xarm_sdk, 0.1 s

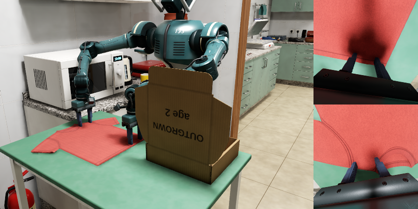R 459 -274 14, 0 0 -100, 100 1 0, 52. L 457 58 14, 0 0 -100, -100 0 0, 52. Base. Camera 1253 772 528, -76 -57 -32, -60 80 0
right.set_servo_cartesian([459.0, -273.8, 14.2, 179.8, 0.0, 90.4])
right.set_gripper_position(398)
left.set_servo_cartesian([456.7, 57.5, 14.2, -179.8, 0.2, -89.9])
left.set_gripper_position(398)
base.move(0.0, 0.0, 0.0)

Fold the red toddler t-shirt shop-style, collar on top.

right.set_servo_cartesian([459.0, -273.8, 11.2, 180.0, -0.1, 90.4])
left.set_servo_cartesian([456.8, 57.5, 10.2, -180.1, 0.1, -89.8])
